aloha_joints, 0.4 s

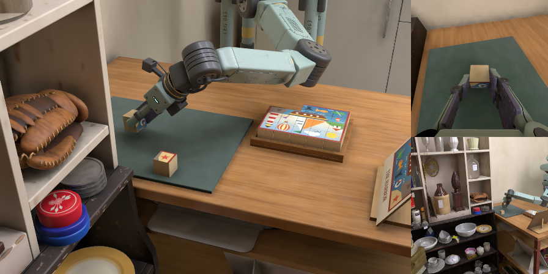R joints -40 78 69 79 65 89 63, 787 -130 65, -16 -69 -71, -97 23 0, 37. Torso joints 579. Base. Camera 1742 383 657, -80 -30 -52, -34 94 -1
[-0.698, 1.367, 1.201, 1.372, 1.134, 1.546, 1.100, 0.31, 0.579, 0.000, 0.000, 0.000]

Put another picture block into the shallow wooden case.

[-0.682, 1.606, 1.321, 1.506, 1.318, 1.721, 1.146, 0.27, 0.579, 0.000, 0.000, 0.000]
